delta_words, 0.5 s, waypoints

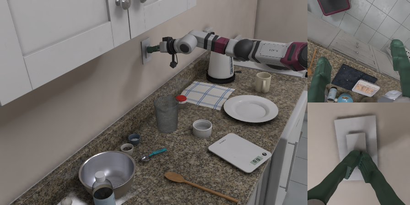R -46 534 1407, -78 28 56, -63 -34 -70, 0. L 443 448 458, 0 100 0, 20 0 -98, 100. Camera 1803, -3 50 86, 100 6 0

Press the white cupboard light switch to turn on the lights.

R left 7 up 1 away 5 tipaway 0 open 1 L right 1
